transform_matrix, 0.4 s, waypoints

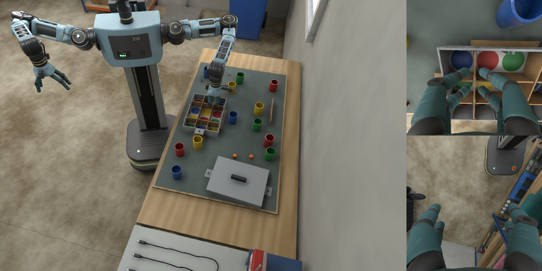R 297 -370 232, 0 0 -100, 0 100 0, 112, tips 19 -66 131, 19 66 131, -19 66 131, -19 -66 131. L 344 403 70, -1 -1 -100, 94 -34 0, 15, tips 19 16 131, 19 -15 131, -19 -15 131, -19 15 131. Base. Camera 1359 204 1135, -60 8 -80, 13 99 1
right matrix: -1.000 -0.001 -0.002 0.297 -0.001 1.000 0.001 -0.370 0.002 0.001 -1.000 0.232; gripper: 0.112; thumb: 0.019 -0.066 0.131; index: 0.019 0.066 0.131; middle: -0.019 0.066 0.131; ring: -0.019 -0.066 0.131
left matrix: 0.340 0.940 -0.006 0.344 0.940 -0.340 -0.006 0.403 -0.008 -0.004 -1.000 0.070; gripper: 0.015; thumb: 0.019 0.016 0.131; index: 0.019 -0.015 0.131; middle: -0.019 -0.015 0.131; ring: -0.019 0.015 0.131
base: 0.000 0.000 0.000

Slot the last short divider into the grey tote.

right matrix: -1.000 -0.001 -0.001 0.296 -0.001 1.000 0.001 -0.370 0.001 0.001 -1.000 0.232
left matrix: 0.046 0.999 -0.004 0.351 0.998 -0.046 -0.037 0.465 -0.037 -0.002 -0.999 0.099; index: 0.019 -0.016 0.131; middle: -0.019 -0.016 0.131; ring: -0.019 0.016 0.131
